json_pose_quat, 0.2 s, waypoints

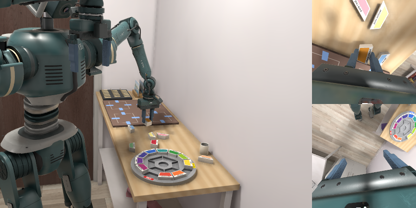R 336 -105 503, 0 0 -100, 0 100 0, 110. L 77 589 65, 0 0 -100, -47 -88 0, 33. Base. Camera 940 -722 683, -50 81 -32, 83 55 7
{"right": {"position": [0.336, -0.105, 0.503], "rotation": [0.000, 0.000, 1.000, 0.000], "gripper": 0.110}, "left": {"position": [0.077, 0.589, 0.065], "rotation": [0.002, 0.971, -0.241, 0.000], "gripper": 0.033}, "base": [0.000, 0.000, 0.000]}

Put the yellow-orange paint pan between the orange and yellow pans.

{"right": {"position": [0.337, -0.105, 0.503]}, "left": {"position": [0.107, 0.568, 0.077], "rotation": [0.002, 0.988, -0.155, 0.000], "gripper": 0.029}}
